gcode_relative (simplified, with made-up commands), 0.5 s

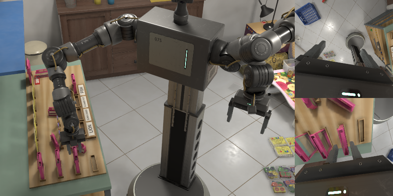R 506 -300 129, 0 0 -100, -70 71 0, 38. L 409 433 572, 0 0 -100, 0 -100 0, 110. Base. Camera 1414 578 1439, -69 -37 -62, -49 87 2

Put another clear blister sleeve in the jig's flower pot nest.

T1 G91 G1 X-0.5 Y-0.2 Z-12.5
